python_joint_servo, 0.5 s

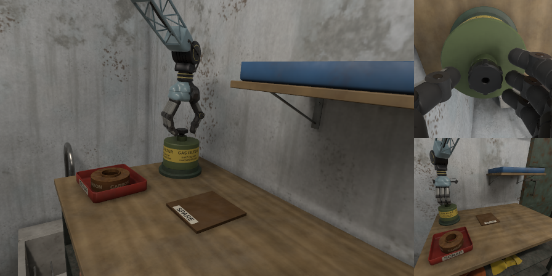R joints 0 58 27 67 -26 61 -140, 883 203 174, -1 0 -100, -98 21 1, 58, tips 0 -41 176, 30 39 178, 0 40 178, -30 39 178. Torso joints 591. Camera 360 -614 379, 60 76 -24, 79 -61 6
arm.servo_j([0.000, 1.016, 0.468, 1.165, -0.451, 1.066, -2.439])
arm.gripper.move(0.058)
arm.move_thumb(0.000, -0.041, 0.176)
arm.move_index(0.030, 0.039, 0.178)
arm.move_middle(0.000, 0.040, 0.178)
arm.move_ring(-0.030, 0.039, 0.178)
torso.move(0.591)

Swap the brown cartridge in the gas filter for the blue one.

arm.servo_j([-0.002, 1.016, 0.466, 1.164, -0.452, 1.067, -2.434])
arm.gripper.move(0.043)
arm.move_thumb(0.000, -0.032, 0.176)
arm.move_index(0.030, 0.030, 0.178)
arm.move_middle(0.000, 0.031, 0.178)
arm.move_ring(-0.030, 0.030, 0.178)
